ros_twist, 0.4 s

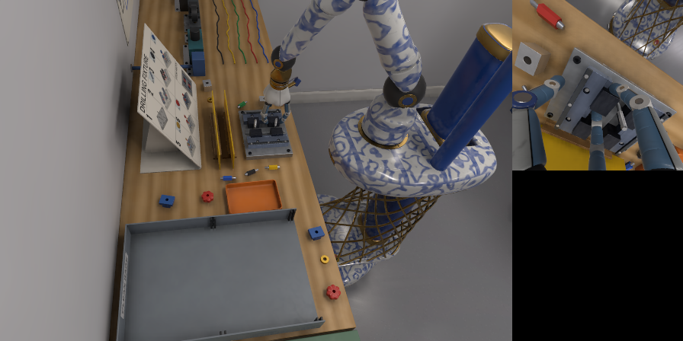R 374 -179 45, 0 -5 -100, 0 100 -5, 64, tips 0 -61 147, 26 14 153, -26 13 153. Base. Camera 650 692 910, -16 -59 -79, -98 17 7

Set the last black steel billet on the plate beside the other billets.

twist: {linear: {x: 0.000, y: -0.001, z: -0.002}, angular: {x: 0.00, y: 0.00, z: 0.00}}
gripper: {position: 0.070}
thumb: {thumb_x: 0.000, thumb_y: 0.000, thumb_z: 0.000}
index: {index_x: 0.038, index_y: 0.013, index_z: 0.002}
middle: {middle_x: -0.034, middle_y: 0.013, middle_z: 0.001}
cmd_vel: {linear: {x: 0.000, y: 0.000}, angular: {z: 0.000}}
